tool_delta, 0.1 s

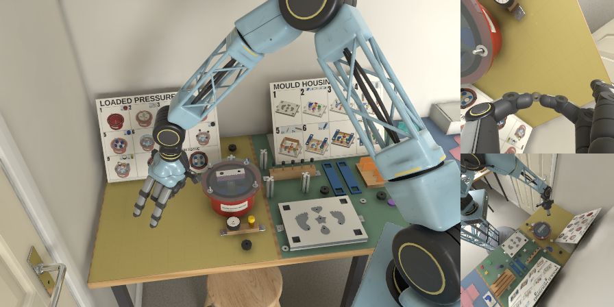R -215 841 833, -15 98 11, -57 0 -82, 11, tips 0 -20 158, 30 106 170, 0 14 160, -30 110 168. Camera 974, -3 64 77, 100 4 0

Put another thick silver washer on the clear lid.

R537451481504501522489t500504499i500495503m500495498r500494504
